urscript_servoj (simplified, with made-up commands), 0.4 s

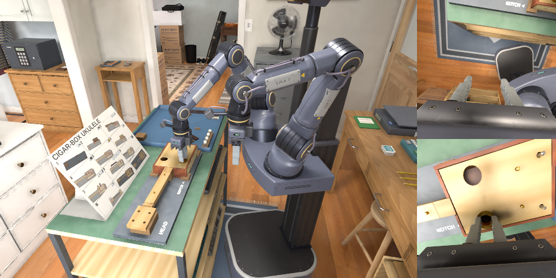R joints -44 54 -22 83 1 55 59, 466 48 935, 0 0 -100, -50 -87 0, 20. L joints 35 -11 26 108 -16 79 -23, 298 327 1117, 0 0 -100, -30 -96 0, 58. Torso joints 522. Base. Camera 479 1031 1606, -11 -85 -51, -99 14 -2
right: servoj([-0.7753, 0.9355, -0.3796, 1.4560, 0.0179, 0.9663, 1.0239])
right: rq_move(208)
left: servoj([0.6029, -0.1893, 0.4547, 1.8928, -0.2770, 1.3795, -0.4047])
left: rq_move(120)
set_torso([0.522])
set_base([0.000, 0.000, 0.0000])

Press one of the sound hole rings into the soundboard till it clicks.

right: servoj([-0.7747, 0.9335, -0.3795, 1.4548, 0.0181, 0.9721, 1.0232])
left: servoj([0.6014, -0.1937, 0.4562, 1.8928, -0.2748, 1.3832, -0.4036])
set_torso([0.521])
set_base([0.000, 0.000, -0.0003])
